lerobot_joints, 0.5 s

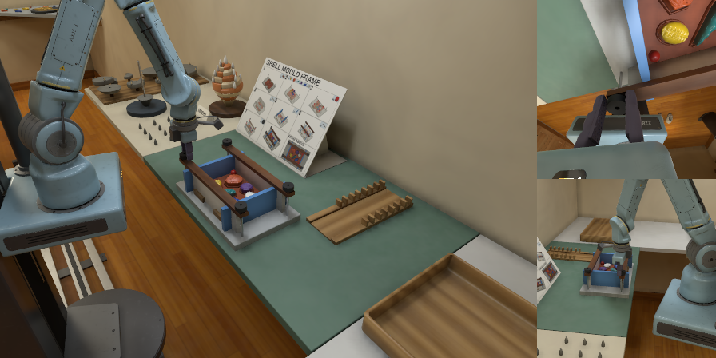R joints -26 24 -28 140 25 26 132, 384 12 118, 0 1 -100, 19 -98 -1, 27. Torso joints 510. Base. Camera 265 -961 657, 29 79 -55, 94 -35 0
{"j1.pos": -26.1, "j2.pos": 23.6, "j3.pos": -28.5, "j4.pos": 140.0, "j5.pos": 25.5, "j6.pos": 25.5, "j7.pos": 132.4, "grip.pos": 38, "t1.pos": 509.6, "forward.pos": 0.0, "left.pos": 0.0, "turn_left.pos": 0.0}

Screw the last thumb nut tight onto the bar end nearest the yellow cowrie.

{"j1.pos": -31.3, "j2.pos": 23.8, "j3.pos": -33.3, "j4.pos": 141.7, "j5.pos": 29.1, "j6.pos": 27.4, "j7.pos": 150.1, "grip.pos": 0, "t1.pos": 509.8, "forward.pos": 0.0, "left.pos": 0.0, "turn_left.pos": 0.0}
